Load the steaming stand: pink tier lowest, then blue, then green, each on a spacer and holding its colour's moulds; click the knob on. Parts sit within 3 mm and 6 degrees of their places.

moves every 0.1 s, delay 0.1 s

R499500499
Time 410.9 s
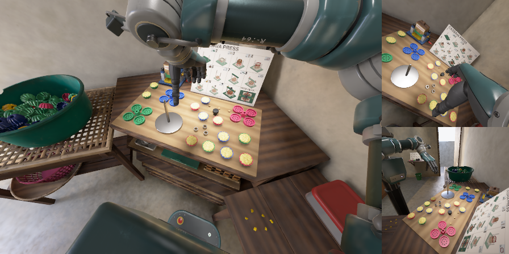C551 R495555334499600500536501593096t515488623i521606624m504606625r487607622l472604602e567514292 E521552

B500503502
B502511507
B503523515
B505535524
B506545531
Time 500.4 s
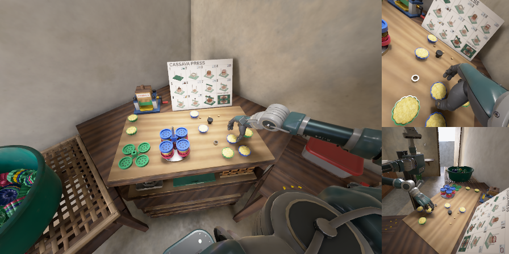C545 R553617355485599497478500597063t515508624i523586625m507586625r490541566l478539560e618549271 E472546

R499519499
R500519499t500501500
R499515499t500506500i500498500m500498500r500500499l501500499
R499510499t500501500m500499500r500499500l501500500
R499505499i500499500
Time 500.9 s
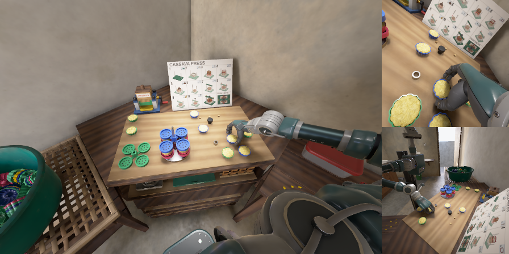C545 R553625355485599497477500597061t515509624i523586625m507586625r490541566l478539560e617549274 E472546

Rr500500501
hold
Rt500503500i500497500m500497500
Rt500505500i500495500m500495500
Rt500505500
Rt500505500i500495500m500495500
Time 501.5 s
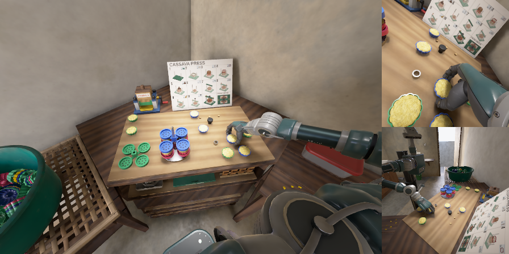C545 R553626355485599497478500597055t515512624i523582625m507582625r490540566l479539560e617549274 E472546

Rt500504500i500495500m500495500
Rt500499500i501500500
Rt500504500i500499500m500499500r500500499
Rt501510499i500497499m500498499r500500497l500500498
Rt501516498i499493499m500496499
Rm500494498r500500497l501500497
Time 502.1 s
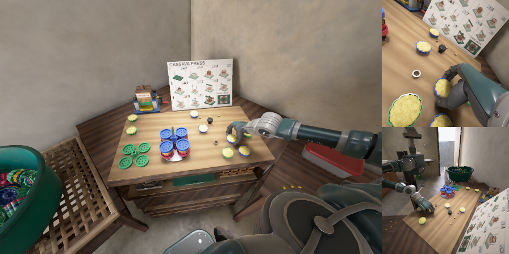C545 R553626355485599497478500597049t515515624i524579625m507579625r490540565l479539559e617549274 E472546

R499498499t501515498i499492499m499492498r500500497
R497492499i499491499r500500497l501501497
R492484499r500500497
R479475500m500493499r500500497l500500498
R465469502l500500498
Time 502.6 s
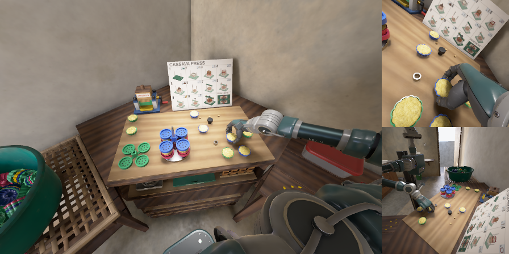C545 R551622355485599497478500597047t515515624i524578625m506578625r490540560l479540555e617549274 E472546

R454467504r500501497l500500498
R450469505499500499500
R448472505l500501498
R446475506500500500500
R445478507r499501499
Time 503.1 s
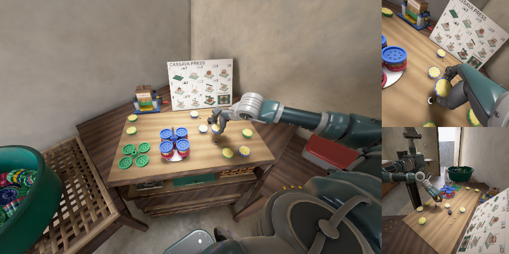C545 R528607358486599496478501597047t515515624i524578625m506578625r491541557l479540552e612551288 E472546

R445481507
R444482506t500515498r499501499l500501499
R443484505
R443486503e458495543
R443488501e455493539
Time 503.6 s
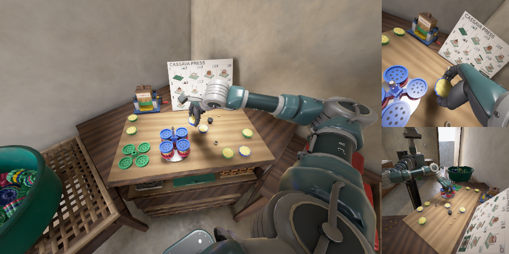C546 R501598361486599496478501597047t514515624i524578625m506578625r490542556l478541551e595554312 E472546

R444490496e453494534
R446495490e454498529
R454500483
R464506476
R478511475
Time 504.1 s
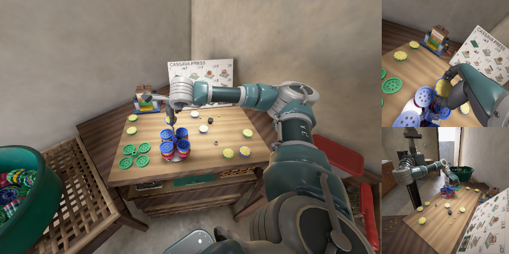C546 R475596357486599496478501597047t514515624i524578625m506578625r490542556l478541551e573552329 E472546

R489513479
R496512488
R499509494
R499505499
hold
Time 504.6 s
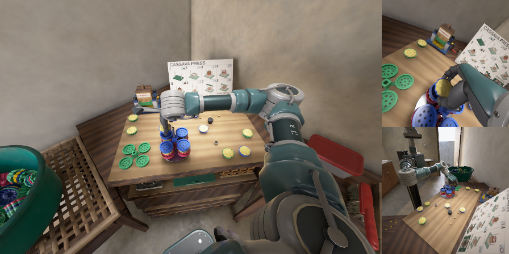C546 R471602351486599496478500597047t514515624i524578625m506578625r490542556l478541551e567554332 E472546

hold
hold
R500503498
R500507497
R500511497
R500511498t501511499i500494500m500495499r500501500
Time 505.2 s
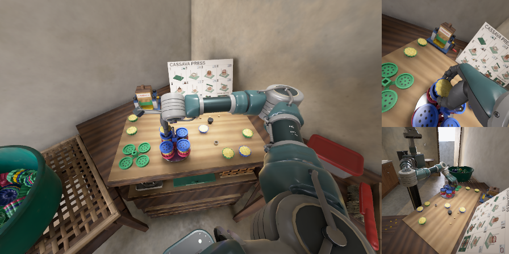C546 R471604351486599496478501597047t514515624i524578625m506578625r490542556l478541551e567555332 E472546

R500508498t500504500i500498500m500498500
R500504499t500499500i500501500m500501500r500499500
Rt500499500r500499500
Rt500498500i500502500m500502500
Rt500498500i500503500m500503500
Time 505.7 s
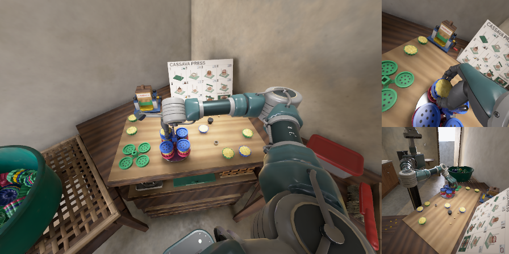C546 R471607351486599496478501597051t514513624i524579625m506579625r490542556l478541551e567557332 E472546

Rt500495500i500505500m500505500r500500501l500499501
Rt501496500r500498503l500499503
Rm500503500r500499506l500499503
Rr500499504l501499506
R499494498t500499500i500502500m500502500r500500503l500500504
R499486498t500499500r500500502l500500502
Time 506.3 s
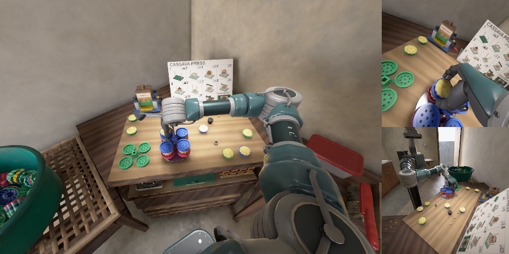C546 R471607351486599496478501597060t515509624i524584625m506585625r490540561l478540554e567557331 E472546

R503475496500502499500r500500502l500500502
R511467491500506498500r500500502
R522464486501512497500r500500502
R534467481501516495500r500500502l501500501
R544473480500518494500r500500502e518482491
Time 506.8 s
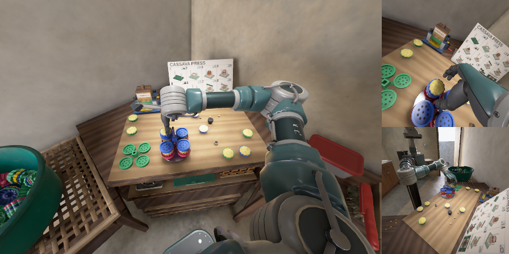C546 R475595348488599498486501599063t515508624i524586625m506586625r490540564l478540558e568552331 E472546

R552480484500518493500
R556489489499519493500l500499501
R558497494499519493500
R558506497498519494500
R557512498498519494500
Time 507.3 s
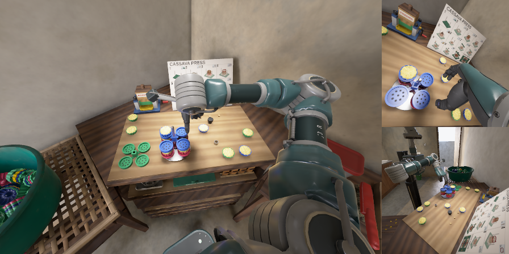C545 R501586342498600500517500599063t515508624i524586625m506586625r490540566l479539560e580546325 E472546

R556517498498519493500
R555519496498519493500
R554521495497518494500
R553523494497518494500
R553525494497519494500
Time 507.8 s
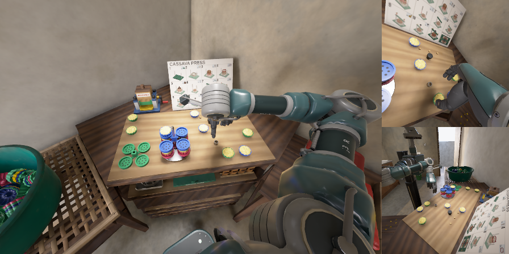C545 R530594341507600495548501588063t515508624i524586625m506586625r490540566l478539560e596550312 E472546

R552525494497519495500
R551527493496518495500
R549528493496518495500
R541527494497515496500
R528524496498510498500
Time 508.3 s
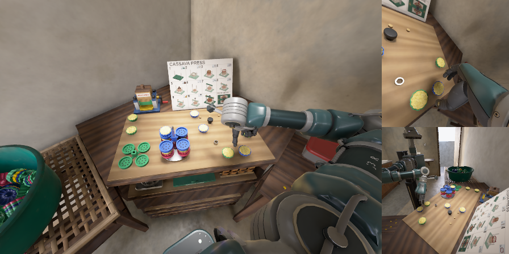C545 R556607338512598486573501568063t515508624i524586625m506586625r490540566l478539560e608553297 E472546

R515518497
R506513498
R501507499
hold
R499500499
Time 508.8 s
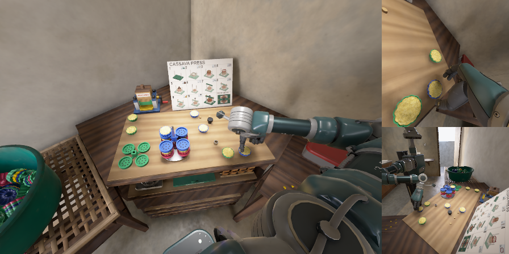C545 R564616337513598482579501562063t515508624i524586625m506586625r490540566l478539560e610553292 E472546

hold
hold
R499505499
R499512499
R499518499
R499519499
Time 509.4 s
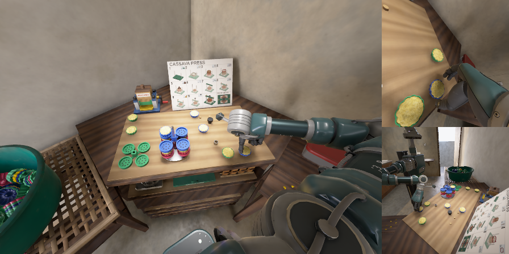C545 R564619337513598482579501562063t515508624i524586625m506586625r490540566l478539560e610553293 E472546

R499515499t501505500i500497500m500498500l500500499
R499510499t500501500i500498500l501500500
Rt500505500i500497500m500497500l500500499
Rt500499500i500501500m500499500l501500500
Ri500501500
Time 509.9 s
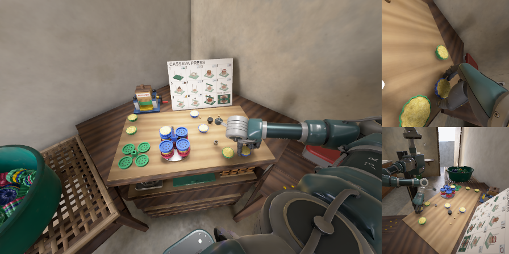C545 R564625337513598483579501562057t515511625i524583625m506584625r490540566l479539559e609554295 E472546

Rt500504500i500495500m500495500
Ri500495500
Ri500495500m500495500
Rt500499500i500495500m501500500
Ri500495500
Ri499500500
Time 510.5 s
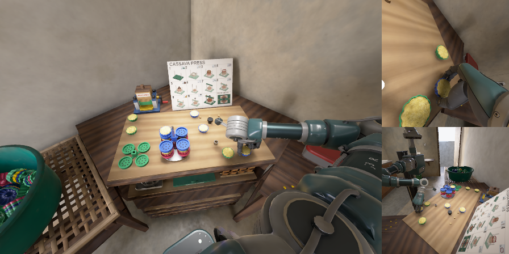C545 R564625337513598483579501562051t515513625i524579625m506580625r490540566l479539559e609554294 E472546

Rt500507500i500499500m499497500r500500499
Rt501514499i499497500m499494499r500500497l500500498
Rt501517498i500494499m499492498
Rt501514498i499493499r500500497l501500497
R499495499t501515498i499491499m500491498r500500497
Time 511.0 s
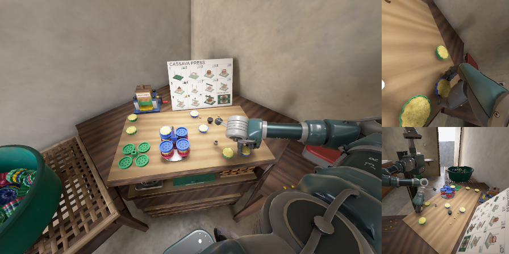C545 R564625337513598483579501562048t515515625i524578626m506579625r490540564l479539558e609554294 E472546

R499487499l501501497
R493476499500497500500t500515498r500500497
R484466500500491499500r500500497l500500498
R471462502500485499500i500493499l500500498
R459465503500481500500r500501497l500500498
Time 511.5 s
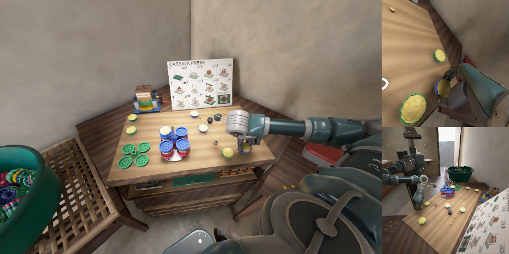C545 R561617337514598483576501566048t515515625i523577626m506579625r490540560l479540554e609553294 E472546

R451471503500480500500e480498531
R447476503500480500500e475496536
R445480502500480500500i499493499r499501499l500501499e470494537
R445483501500480500500e467495536
R445483499500481500500
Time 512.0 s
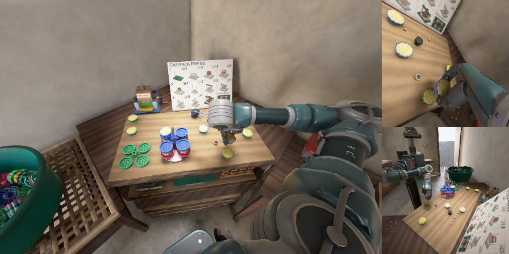C545 R538604340519598489549500587048t515515625i524577625m506579625r490541557l479540552e598553310 E472546

R445483496500481500500r500502499l500501499
R444484493500480501500
R444487490500480501500e460472524
R445493489500481501500e459460520
R447499490500482500500e458461516
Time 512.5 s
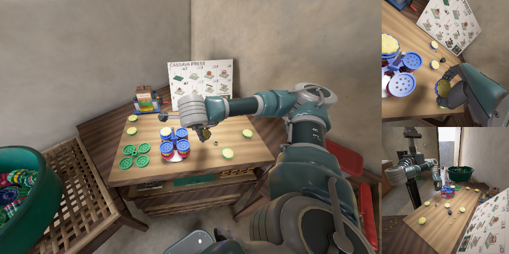C546 R510597338521598496517501599048t515515625i524577625m506579625r490543556l478541551e578548326 E472546

R456507491500485500500e464481513
R470513494500490500500e475495509
R483513496
R493511498
R498506498500499501500
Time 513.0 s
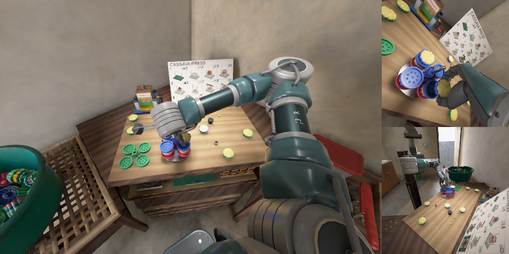C545 R492600335523597500496501600048t515515625i524577625m506579625r490543556l478541551e561538333 E472546

R500503498
hold
hold
hold
R499503499
R499507498
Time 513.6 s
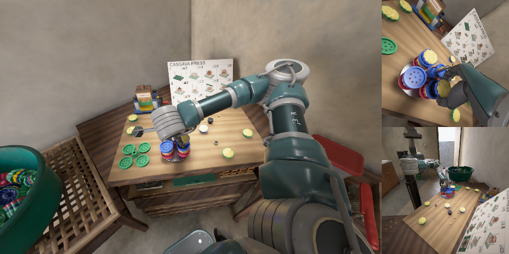C545 R492601335522598500495501600048t515515625i524577625m506579625r490543556l478541551e561539333 E472546

R499512498
R500512498t500511498i499494499m500494499
R500509499t500504500i500498500m500498500
R500504499t500499500i500501500m500501500
Rt500499500i500502500
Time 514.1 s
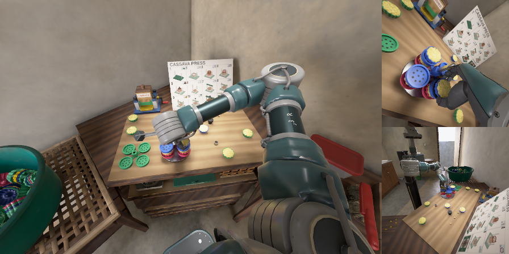C546 R491606335522598500495501600048t515514624i524577625m506579625r490543556l478541551e560541333 E472546

Rt500499500i500502500m500502500
Rt500498500i500503500m500503500
Rt500495500i500507500m500506500r500499501l500499501
Rt500496500i500506500m500504500r500497503
Rr500498506l500499504
R499496498i500502500m500501500r500499504
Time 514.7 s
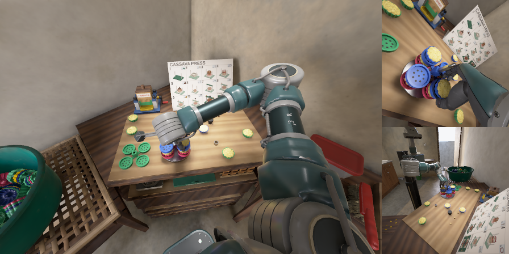C545 R491607335522598500495501600060t515509625i524584626m506585625r490541557l478541551e560541334 E472546

R499489498r500500503l501499506
R503482503500500501500r500500502
R509479510500499502500r500500502l501499504
R518482520500498505500r500500502
R526488531499496509500r500500502
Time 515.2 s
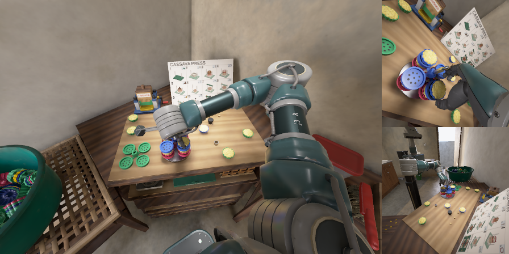C545 R493601337520598500494501600062t515508625i524586626m506586625r490540563l479539558e564539332 E472546

R532496539499495511500r500500502l500500501
R534504543499495512500r500500502
R532512543499495512500
R530518542499494512500
R527524539499494511500
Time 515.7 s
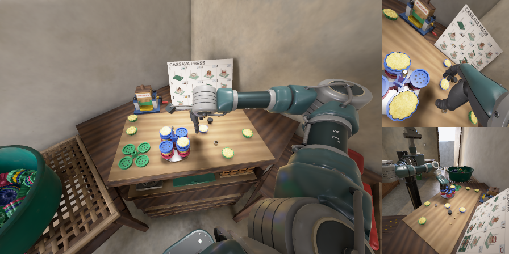C545 R506600356503600499486502599062t515508625i524586626m506586625r490540566l479539560e591546317 E472546

R525528536499495511500
R519529528499496509500
R512525518500497506500
R504519508500499503500
R500513502
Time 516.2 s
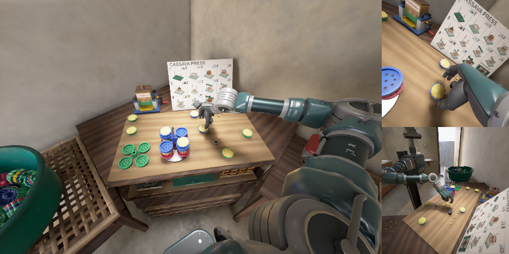C546 R517613372487599496478501598062t515508625i524586626m506586625r490540566l479539560e600552307 E472546

R499508499
hold
hold
hold
R499505498
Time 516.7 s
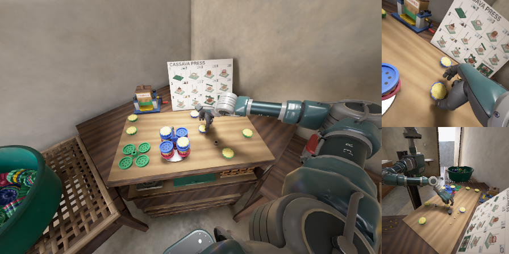C545 R517617373486599496478501598062t515508625i524586626m506586625r490540566l479539560e600552308 E472546

R499512498
R500519498
R500519499t500501500i500499500m500499500
R500515499t501504500i499498500m500498500l500500499e498500504
R500510499t500501500i500499500m500499500l501500500e499499502
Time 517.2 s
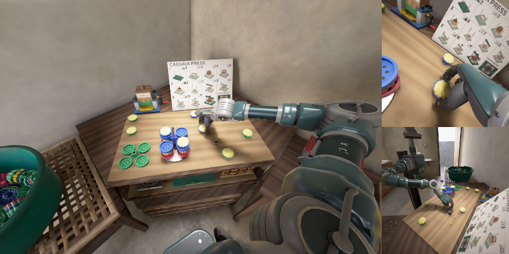C546 R517624373486599496478501598062t515509625i524585626m506585625r490540566l479539560e599553309 E472546

Rt500504500i500498500m500498500e500498502
Rt500499500i500500499m501500500
R499499498i500500499m500501500
Rt500502500i500498500m500497500
Rt500504500i500494501m500495500
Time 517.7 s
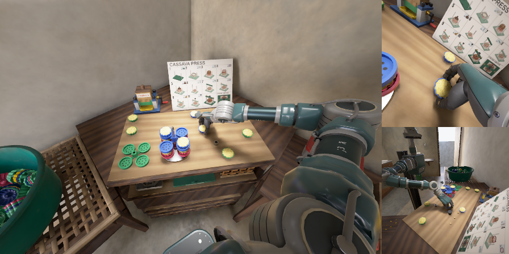C545 R517626373486599496478501598059t515510625i524584625m507584625r490540566l479539560e598553309 E472546

Rm500495500
Rt500504500i500495500m500495500
Rt500499500i500498500m500495500
Ri500500499m500495500
Rt500504500i500498500m500499500
Rt501512499i500495499m500498499r500500498l500500498
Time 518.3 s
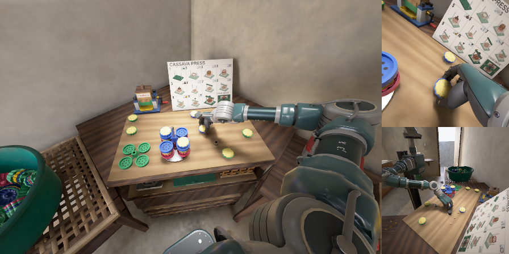C546 R517626373486599496478501598051t515512625i524578625m507577625r490540566l479539560e598553309 E472546

Rt501517497i499493499m500496498r500500497l500500497
Rt501515498i499493499m500494498
R500498499t501515498i499491499m500492498r500500497l501500497
R499491499r500500497
R497481497500499500500l501501498
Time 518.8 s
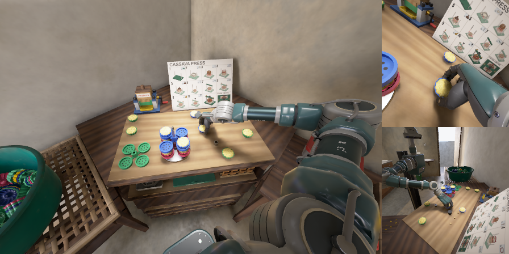C546 R517626373486599496478501598047t515515624i524578625m507578625r490540563l479539557e598553309 E472546

R490468493500495500500r500500497l500500498
R483458488500490500500
R476454483500488500500r500501497l500500498
R471457479500487500500
R465464475500487500500
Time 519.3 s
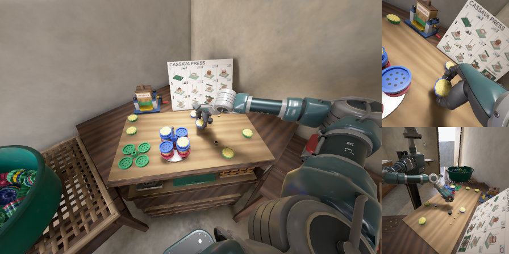C545 R512610369486599495468500595047t515515624i524577625m507577625r490540559l479539553e599551308 E472546

R462470472500487500500t500515498r499501498l500501499
R461480471500488500500
R463490474500489500500e484490515
R471502480500493500500t501515498r500502499l500501499
R481507487500497500500
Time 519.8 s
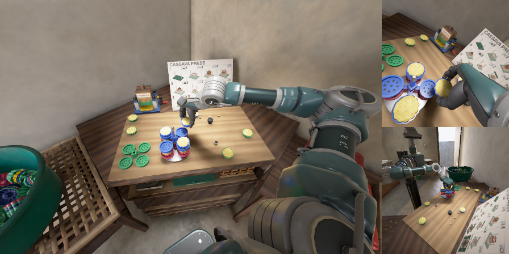C545 R494598357488599492448500586047t515515624i524577625m507577625r490541556l479541552e593547315 E472546

R492510492
R497508496
R500505498
hold
hold
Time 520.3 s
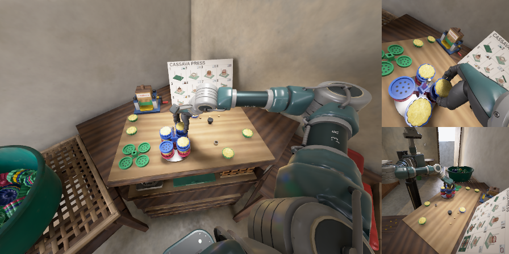C546 R489602353488599492446501584047t515515624i524577625m507577625r490543556l478541551e589546318 E472546

hold
R499503499500499500500
R499507499
R500511499
R500512499t501511498i499494499m500495499
R500509499t500504500i500498500m500498500
